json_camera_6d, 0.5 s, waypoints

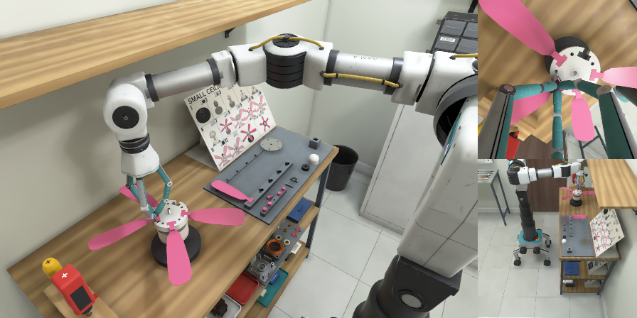R -216 134 752, 1 80 61, 91 24 -34, 4, tips 0 -8 199, 8 5 199, -8 5 200. Base. Camera 1544, 0 -79 -61
{"arm": {"position": [-0.216, 0.134, 0.752], "rotation": [0.413, -0.556, 0.722, 0.911, 0.239, -0.337], "gripper": 0.004, "thumb": [0.000, -0.008, 0.199], "index": [0.008, 0.005, 0.199], "middle": [-0.008, 0.005, 0.200]}, "base": [0.000, 0.000, 0.000]}

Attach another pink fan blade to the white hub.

{"arm": {"position": [-0.217, 0.140, 0.757], "rotation": [0.413, -0.560, 0.719, 0.910, 0.229, -0.345], "gripper": 0.006, "thumb": [0.000, 0.006, 0.194], "index": [-0.009, -0.006, 0.192], "middle": [0.010, -0.006, 0.191]}, "base": [0.000, 0.000, 0.000]}
